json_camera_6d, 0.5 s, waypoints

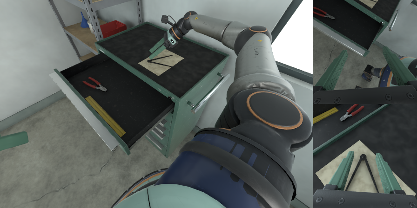R -23 -262 682, -74 40 54, 2 -79 61, 50. L -241 53 205, 38 -12 92, 92 -5 -39, 80. Camera 535, 0 -61 -79
{"right": {"position": [-0.023, -0.262, 0.682], "rotation": [-0.677, -0.461, -0.574, 0.019, -0.790, 0.613], "gripper": 0.050}, "left": {"position": [-0.241, 0.053, 0.205], "rotation": [-0.089, -0.992, -0.093, 0.919, -0.046, -0.392], "gripper": 0.080}}

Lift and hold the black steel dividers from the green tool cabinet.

{"right": {"position": [-0.027, -0.257, 0.688], "rotation": [-0.677, -0.466, -0.570, 0.019, -0.785, 0.620], "gripper": 0.036}, "left": {"position": [-0.241, 0.053, 0.205], "rotation": [-0.089, -0.992, -0.093, 0.919, -0.046, -0.392], "gripper": 0.080}}
